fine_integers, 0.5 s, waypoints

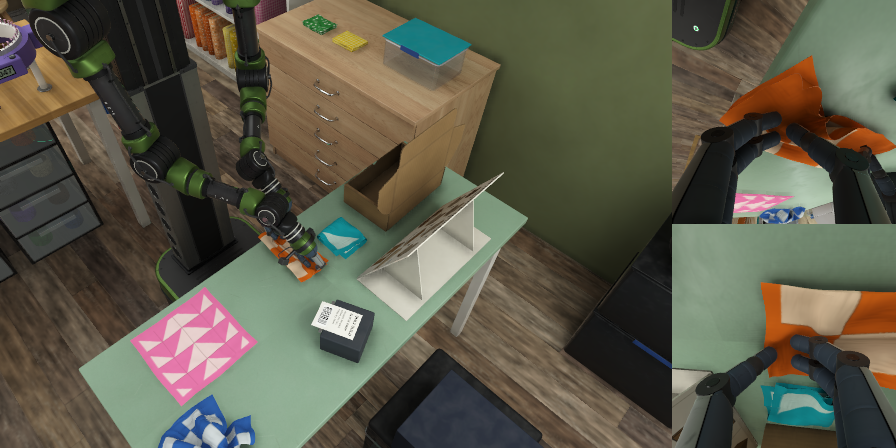R 569 32 22, 12 24 -96, -99 -5 -14, 13, tips 0 -16 145, 12 15 147, -12 14 146. L 414 30 21, 28 -24 -93, 86 49 14, 4, tips 0 11 144, 12 -11 145, -12 -10 145. Base. Camera 1192 -524 1204, -45 46 -77, 70 71 2
56904,3176,2198,-21039,19585,1131,1341,0,-1586,14535,1151,1509,14679,-1152,1423,14625,41440,2970,2116,14182,23769,-820,422,0,1074,14368,1151,-1099,14518,-1152,-1016,14537,0,0,0

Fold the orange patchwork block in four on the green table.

56861,3182,1947,-21023,19590,1160,1418,0,-1579,14529,1151,1678,14779,-1151,1411,14629,41821,3331,3871,14561,23619,-666,767,0,1219,14429,1151,-1232,14634,-1152,-1081,14654,0,7,-1
